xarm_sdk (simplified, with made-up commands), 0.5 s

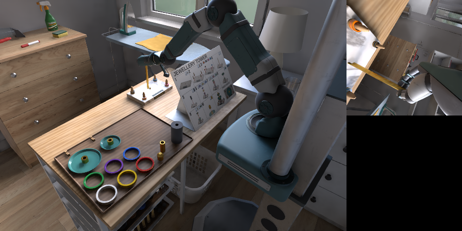R 783 -43 1015, 69 -59 -41, 65 76 0, 8, tips 15 36 124, 24 58 125, 7 58 125. Base. Camera -139 668 1534, 56 -56 -61, -71 -71 0
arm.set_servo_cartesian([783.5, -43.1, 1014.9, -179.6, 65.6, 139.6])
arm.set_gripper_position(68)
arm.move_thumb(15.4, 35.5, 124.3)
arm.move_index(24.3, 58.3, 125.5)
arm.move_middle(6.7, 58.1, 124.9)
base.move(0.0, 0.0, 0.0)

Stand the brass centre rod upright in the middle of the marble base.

arm.set_servo_cartesian([774.8, -43.6, 1031.4, -180.4, 65.8, 138.9])
arm.set_gripper_position(0)
arm.move_thumb(17.4, 54.9, 116.7)
arm.move_index(21.9, 48.6, 121.3)
arm.move_middle(5.5, 50.1, 121.1)
